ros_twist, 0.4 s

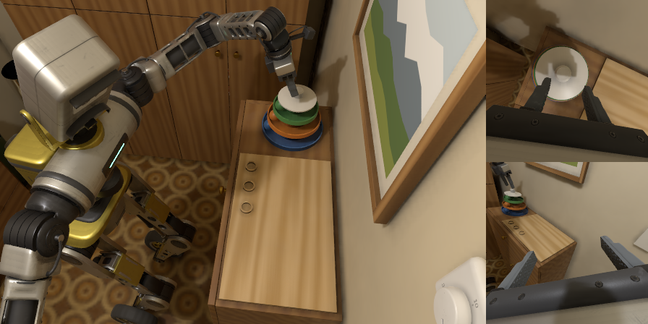R 353 -382 286, 66 71 -25, 73 -53 42, 110. L 466 371 197, 35 12 -93, 33 -94 0, 54. Base. Camera 522 -406 881, -14 57 -81, 97 26 1

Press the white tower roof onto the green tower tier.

right_twist: {linear: {x: 0.000, y: 0.000, z: 0.000}, angular: {x: 0.00, y: 0.00, z: 0.00}}
right_gripper: {position: 0.110}
left_twist: {linear: {x: -0.111, y: -0.182, z: 0.043}, angular: {x: 0.05, y: -0.19, z: -0.22}}
left_gripper: {position: 0.054}
cmd_vel: {linear: {x: 0.000, y: 0.000}, angular: {z: 0.000}}
